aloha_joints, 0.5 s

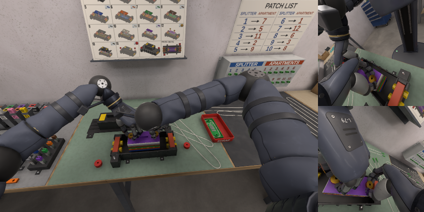R joints 97 35 -98 127 62 -105 124, 460 -137 98, 1 0 -100, 82 -57 0, 19, tips 15 30 124, 24 63 125, 7 64 125, -10 41 58, -22 41 53. L joints 79 11 -72 72 111 -92 -73, 487 -39 98, -1 0 -100, 71 71 -1, 18, tips 16 -30 124, 23 -64 125, 6 -63 125, -10 -40 58, -22 -41 53. Torso joints 645. Base. Head -20 39. Camera 131 -30 519, 73 -27 -62, -35 -94 0
[1.371, 0.196, -1.253, 1.257, 1.929, -1.603, -1.280, 0.19, 0.016, -0.030, 0.124, 0.023, -0.064, 0.125, 0.006, -0.063, 0.125, -0.010, -0.040, 0.058, -0.022, -0.041, 0.053, 1.688, 0.612, -1.704, 2.209, 1.074, -1.838, 2.157, 0.19, 0.015, 0.030, 0.124, 0.024, 0.063, 0.125, 0.007, 0.064, 0.125, -0.010, 0.041, 0.058, -0.022, 0.041, 0.053, 0.645, 0.000, 0.000, 0.000, -0.357, 0.675]

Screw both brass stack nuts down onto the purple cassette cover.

[1.370, 0.207, -1.252, 1.277, 1.917, -1.581, -1.240, 0.27, 0.016, -0.027, 0.124, 0.024, -0.068, 0.125, 0.006, -0.068, 0.125, -0.010, -0.040, 0.060, -0.021, -0.040, 0.055, 1.692, 0.624, -1.705, 2.217, 1.070, -1.820, 2.127, 0.27, 0.015, 0.028, 0.124, 0.024, 0.067, 0.125, 0.007, 0.068, 0.125, -0.010, 0.041, 0.058, -0.021, 0.041, 0.053, 0.645, 0.000, 0.000, 0.000, -0.356, 0.675]
